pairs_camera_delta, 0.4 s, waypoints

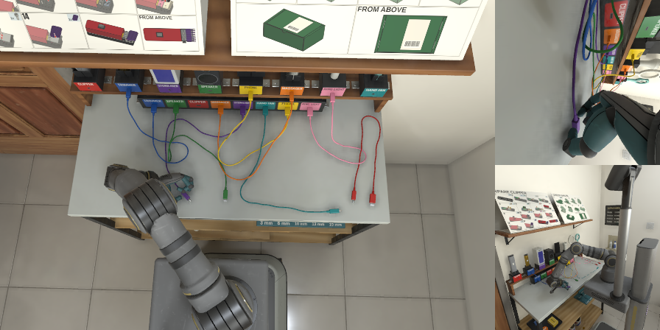R -185 93 1168, 48 70 53, 73 -65 19, 13, tips 13 21 90, 14 58 91, 6 36 62. Base. Camera 1145, 0 -29 -96

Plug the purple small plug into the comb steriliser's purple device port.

position x=+0 y=+1 z=+3 rotation rx=-0.2 ry=-0.1 rz=-0.1 grip=-6 thumb thumb_x=+1 thumb_y=+4 thumb_z=+0 index index_x=+0 index_y=-5 index_z=+1 middle middle_x=+0 middle_y=+0 middle_z=+0 | base forward=+0 left=+0 turn_left=+0.0
